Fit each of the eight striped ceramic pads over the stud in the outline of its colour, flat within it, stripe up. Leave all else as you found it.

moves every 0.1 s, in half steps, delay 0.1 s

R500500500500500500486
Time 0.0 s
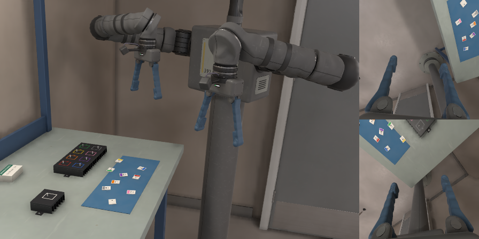C519 R475585568500600500431500572124e421533631 L533588477500600500431500572124e614540489

R501502493500504500500
R501508482501512501468
R501524460500528503500
R502542436502546504460
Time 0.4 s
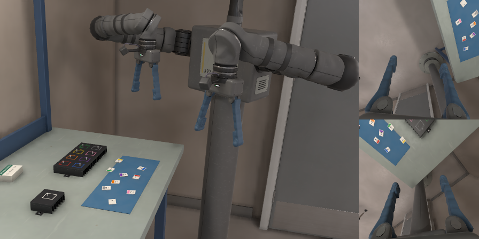C519 R475587565500600501436499577094e422534628 L533588477500600500431500572124e614540489

R504560414500560506480
R505574398500570506478
R505580389499576507500
R504584387497578509478e549562406
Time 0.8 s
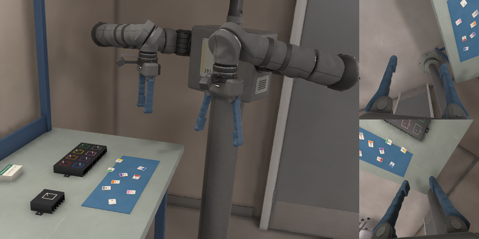C519 R476598549497600502470497595056e427541614 L533588477500600500431500572124e614539489

R504584387496580510500e555564409
R504584387496580510491e562566413
R503584394496574510500
R504584405495566509500
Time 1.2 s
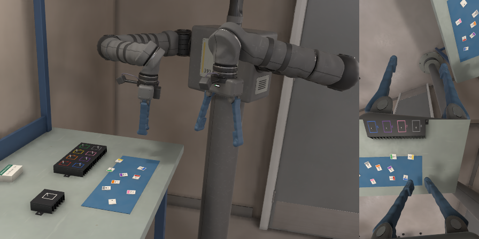C519 R476612530493600505516496599031e438551598 L533588477500600500431500572124e614539489

R503582426495550509500
R501580452495534506500
R500568473496518504500
R500552489
